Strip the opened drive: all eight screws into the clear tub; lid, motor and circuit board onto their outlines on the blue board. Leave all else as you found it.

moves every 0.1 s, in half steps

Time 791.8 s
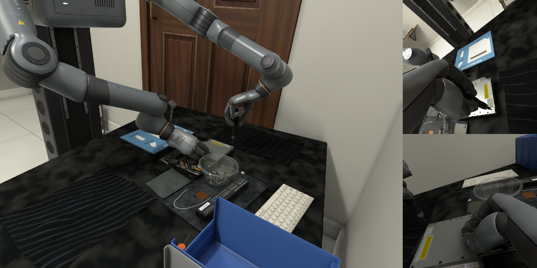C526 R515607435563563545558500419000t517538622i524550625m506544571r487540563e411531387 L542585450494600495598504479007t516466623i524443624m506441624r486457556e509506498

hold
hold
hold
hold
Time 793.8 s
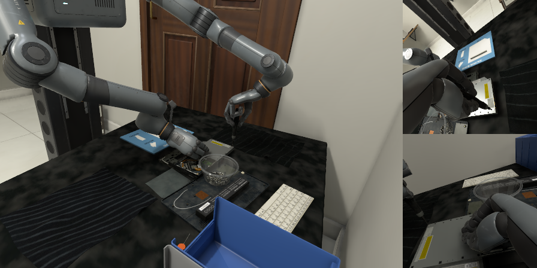C526 R515607435563563545558500419000t517538622i524550625m506544571r487540563e411531387 L542585450494600495598504479007t516466623i524443624m506441624r486457556e509506498

L500504500
hold
hold
hold
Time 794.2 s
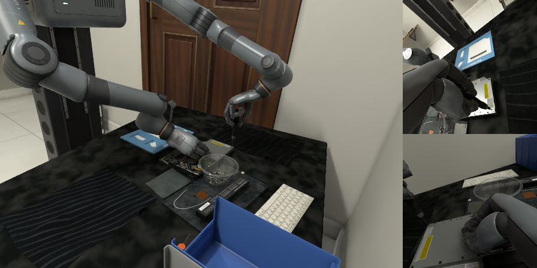C526 R515607435563563545558500419000t517538622i524550625m506544571r487540563e411531387 L542586450494600495598504479007t516466623i524443624m506441624r486457556e509506498

hold
hold
hold
hold
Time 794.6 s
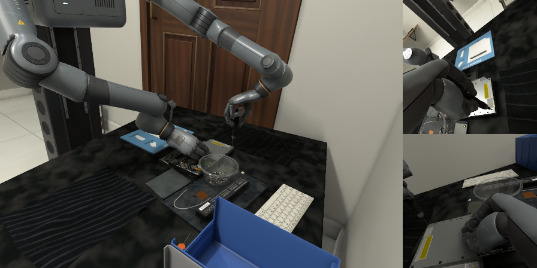C526 R515607435563563545558500419000t517538622i524550625m506544571r487540563e411531387 L542586450494600495598504479007t516466623i524443624m506441624r486457556e509506498

hold
L500498500
L500496500
hold
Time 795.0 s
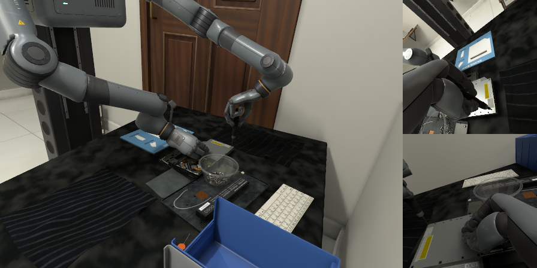C526 R515607435563563545558500419000t517538622i524550625m506544571r487540563e411531387 L542585450494600495598504479007t516466623i524443624m506441624r486457556e509506498

L500502500
L500504500
hold
hold
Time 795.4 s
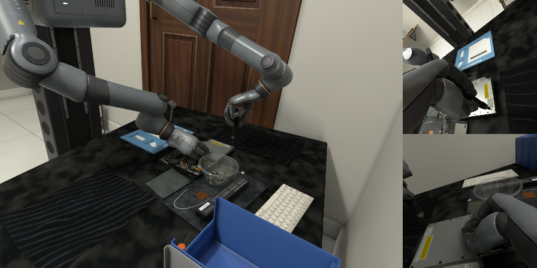C526 R515607435563563545558500419000t517538622i524550625m506544571r487540563e411531387 L542586450494600495598504479007t516466623i524443624m506441624r486457556e509506498

hold
hold
hold
hold
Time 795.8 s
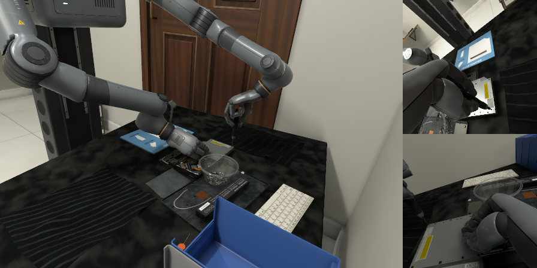C526 R515607435563563545558500419000t517538622i524550625m506544571r487540563e411531387 L542586450494600495598504479007t516466623i524443624m506441624r486457556e509506498

hold
hold
hold
L501502501
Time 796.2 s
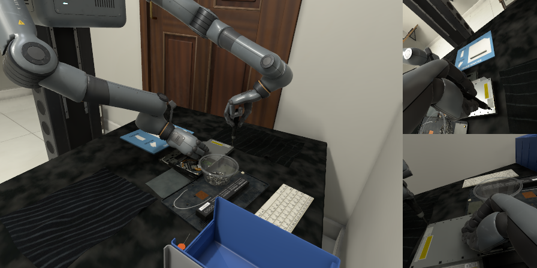C526 R515607435563563545558500419000t517538622i524550625m506544571r487540563e411531387 L542586450494600495598504479007t516466623i524443624m506441624r486457556e509506498

L501504501499500499500
L500502500
hold
hold
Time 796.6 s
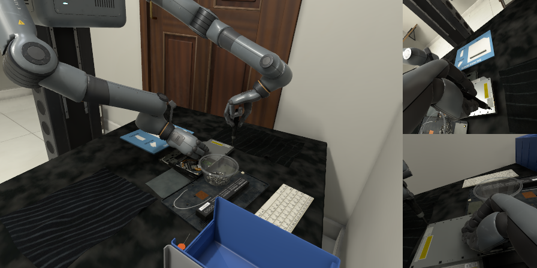C526 R515607435563563545558500419000t517538622i524550625m506544571r487540563e411531387 L542586450495600495598504479007t516466623i524443624m506441624r486457556e509506499

hold
L499502501500480500500
L497502503500458500500
L497502503500430500500e496506569
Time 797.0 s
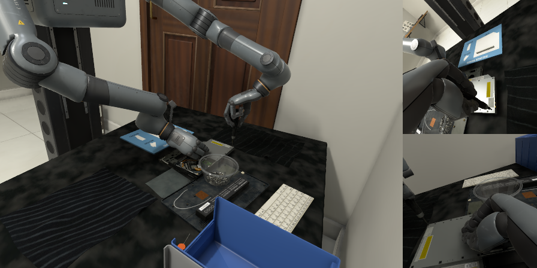C526 R514607435563563545558500419000t517538622i524550625m506544571r487540563e411531387 L542586450497600494600503500007t516466623i524443624m506441624r486457556e509507503

L496500501500406500500
L494500503500396500500
L496500501500398500500
L496500496500402500500
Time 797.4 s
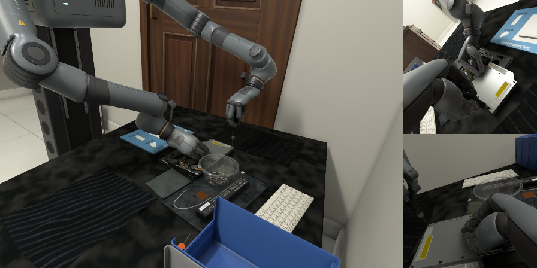C526 R515607435563563545558500419000t517538622i524550625m506544571r487540563e411531387 L541586450502600494572503569007t516466623i524443624m506441624r486457556e504509525

Ri500502500 L496500493500404500500e464494588
L496502496500410500500e467486577
L497502497499416499500
L499500496499424499500
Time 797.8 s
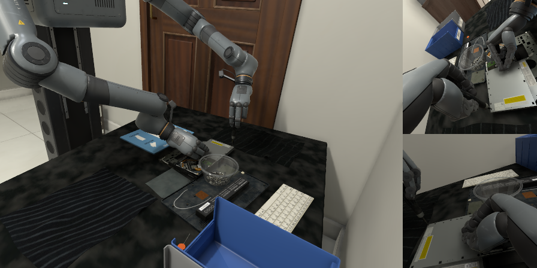C526 R515607435563563545558500419000t517538622i524550625m506544571r487540563e412531387 L540585449506600496515503599007t516466623i524443624m506441624r486457556e497507541

L499502496499432499500
L501500496499436499500e459530524
L500500497499438499500
L501502499501434499500
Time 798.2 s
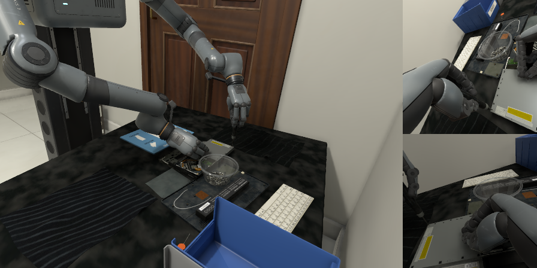C526 R515607435563563545558500419000t517538622i524550625m506544571r487540563e411531386 L540585448507600499467503594007t516466623i524443624m506441624r486457556e489512547

L501502499501428499500e421588481
L500500497500424497500
L500500497500422497500
L501502496501424499500
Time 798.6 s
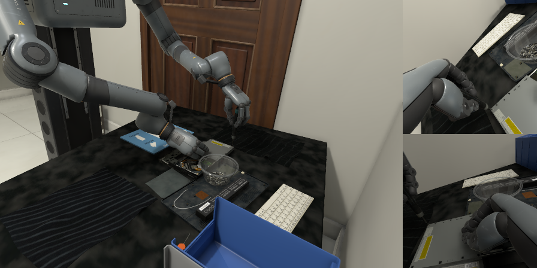C526 R514607435563563545558500419000t517538622i524550625m506544571r487540563e411531386 L541585448506600502422504562007t516466623i524443624m506441624r486457556e472530540

L501502496501424499500
L501500496501424499500
L501500496501422499500
L501502496504424499500
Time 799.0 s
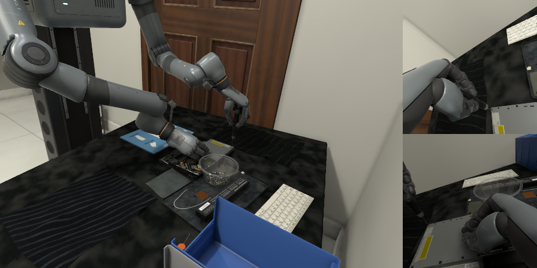C526 R515607435563563545558500419000t517538622i524550625m506544571r487540563e411531386 L541584447504600505401504510007t516466623i524443624m506441624r486457556e463540524

L501502496503424500500e495518414
L501500499503424500500
L501500499503422500500e522498426
L501502499503424500500e542488440
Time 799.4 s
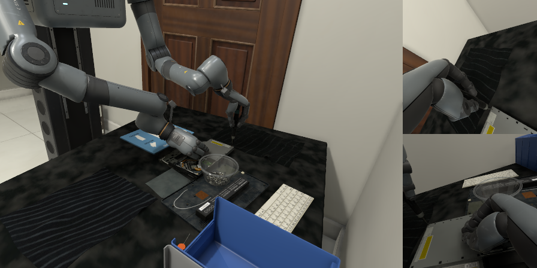C526 R514607435563563545558500419000t517538622i524550625m506544571r487540563e411531386 L542584447501600507411504454007t516466623i524443624m506441624r486457556e464543507

L503500500501426499500e539484437
L503494500500436500500
L503488500501452501500
L503484503501474501500
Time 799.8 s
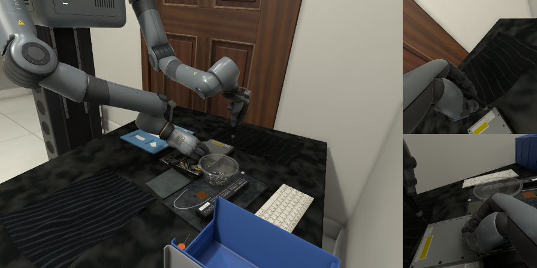C526 R514607435563563545558500419000t517538622i524550625m506544571r487540563e411531387 L542583447497600507438504422007t516466623i524443624m506441624r486457556e470540494

L503482506
hold
L501496501
hold
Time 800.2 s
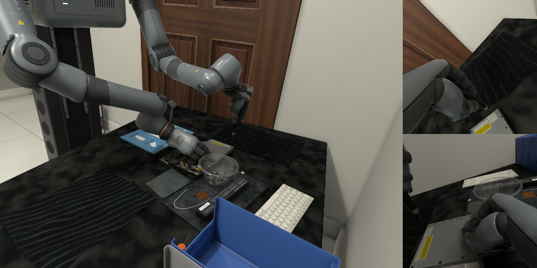C526 R514607435563563545558500419000t517538622i524550625m506544571r487540563e411531387 L542581448497600507439504421007t516466623i524443624m506441624r486457556e470539494

hold
hold
hold
hold
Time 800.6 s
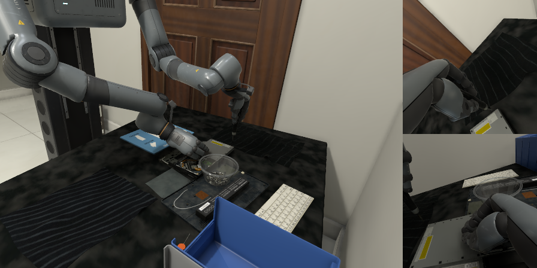C526 R515607435563563545558500419000t517538622i524550625m506544571r487540563e411531387 L543581448497600507439504421007t516466623i524443624m506441624r486457556e470539494

L500500500500498500500
L501500499501520501500
L501502496501564504500
L500502494500598508500e498508602
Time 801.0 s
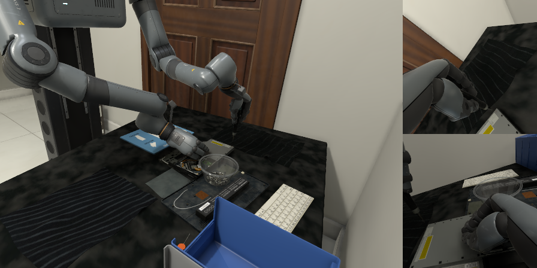C526 R515607435563563545558500419000t517538622i524550625m506544571r487540563e411531387 L543581447497600509418503443007t516466623i524443624m506441624r486457556e470540499

L499502496500612508500
L501502496499612507500
L501502496497610509500e515472610
L499502499496612507500
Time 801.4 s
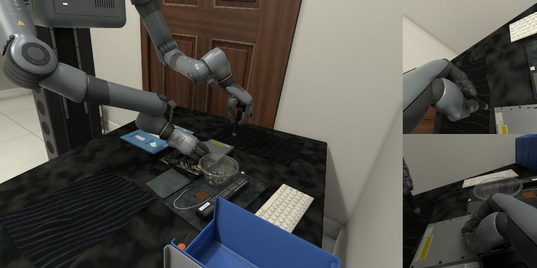C526 R514607435563563545558500419000t517538622i524550625m506544571r487540563e411531386 L543582447499599510401498513007t516466623i524443624m506441624r486457556e472538523

L497502503493612507500
L499500504492608506500e547428589
L503498506493602504500
L506498506493598504500
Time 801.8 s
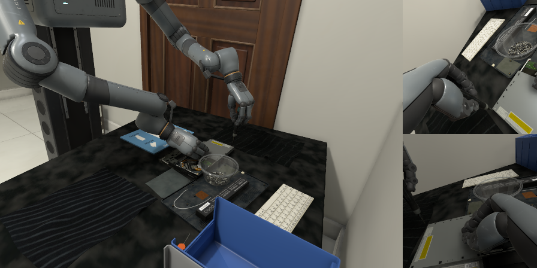C526 R515607435563563545558500419000t517538622i524550625m506544571r487540563e411531387 L542582448503600506441496581007t516466623i524443624m506441624r486457556e482523541

L503498500492596506500
L500498494493592507500
L500498494494592506500e555464464
L497498497494594506500
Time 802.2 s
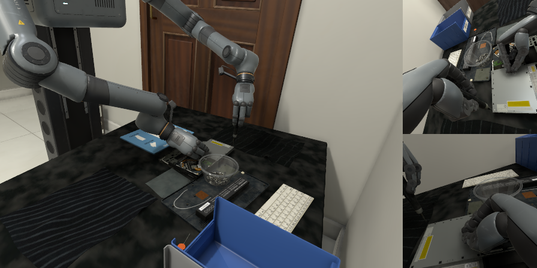C526 R515607435563563545558500419000t517538622i524550625m506544571r487540563e411531387 L542583447502600501517499599007t516466623i524443624m506441624r486457556e496509540

L497500500493600507500
L503500506492608506500
L504500507492610506500
L503500506493612504500
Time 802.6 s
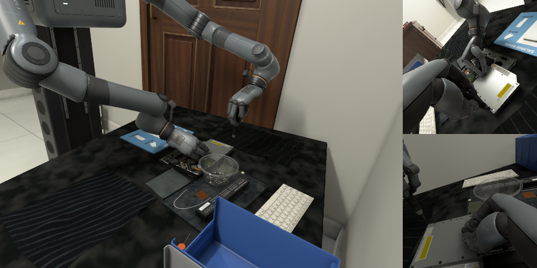C526 R515607435563563545558500419000t517538622i524550625m506544571r487540563e411531387 L542584449498600496582504556007t516466623i524443624m506441624r486457556e504509523

Ri500502500 L503500503494612503500
L503502503494612500500
L500502503494592497500
L497504503497560497500
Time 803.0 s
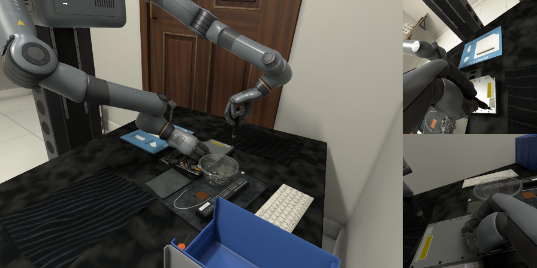C526 R515607435563563545558500419000t517538622i524550625m506544571r487540563e411531387 L542585450495600494599504487007t516466623i524443624m506441624r486457556e508507502

L499504504499530496500
L500504503500510497500
L500504500
hold
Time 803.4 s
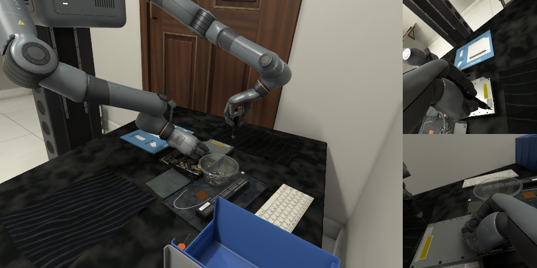C526 R515607435563563545558500419000t517538622i524550625m506544571r487540563e411531387 L542585450496600494598503479007t516466623i524443624m506441624r486457556e508507501

L500502497
hold
hold
L500500500
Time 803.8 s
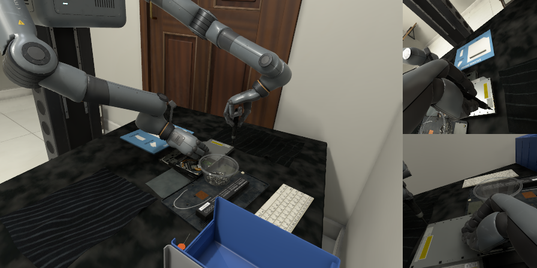C526 R515607435563563545558500419000t517538622i524550625m506544571r487540563e411531387 L542585450496600494598503479007t516466623i524443624m506441624r486457556e508507500

hold
hold
hold
hold
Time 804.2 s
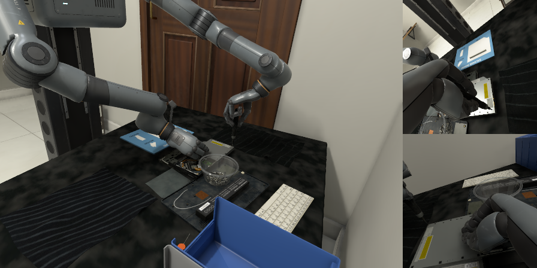C526 R515607435563563545558500419000t517538622i524550625m506544571r487540563e411531387 L542585450496600494598503479007t516466623i524443624m506441624r486457556e508507500

hold
hold
hold
L499498499
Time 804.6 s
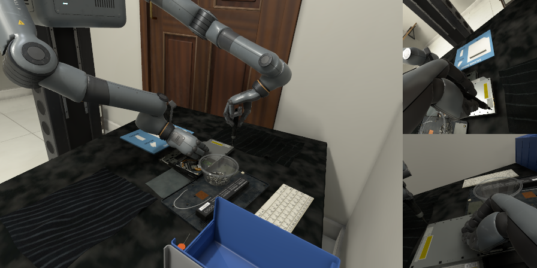C526 R515607435563563545558500419000t517538622i524550625m506544571r487540563e411531387 L542585450496600494598503479007t516466623i524443624m506441624r486457556e508507500

L499496499
L499498499
L500504500
hold
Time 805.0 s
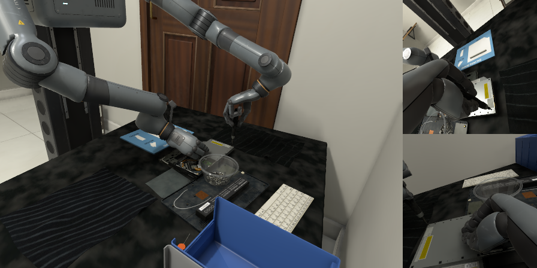C526 R515607435563563545558500419000t517538622i524550625m506544571r487540563e411531387 L542586450496600494598503479007t516466623i524443624m506441624r486457556e508507501

hold
L501500499500502500500
hold
hold
